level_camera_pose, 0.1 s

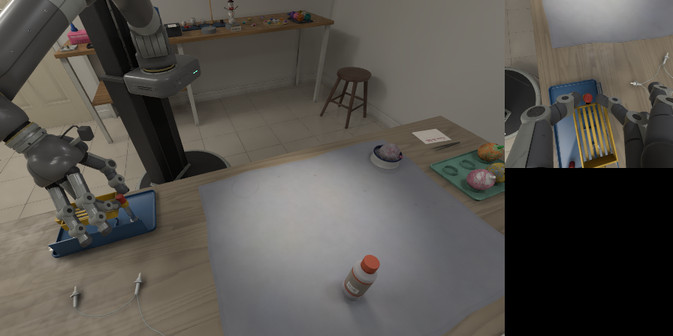R -334 405 351, 50 87 -1, 8 -6 -99, 25, tips 0 -26 176, 30 108 170, 0 23 178, -30 108 170. Base. Camera 1273, -2 68 73, 100 3 0
R416601338550587499508494401025t500500500i500500500m500500500r500500500 B500500500

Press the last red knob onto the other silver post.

Ri500515489m500501500r500515489
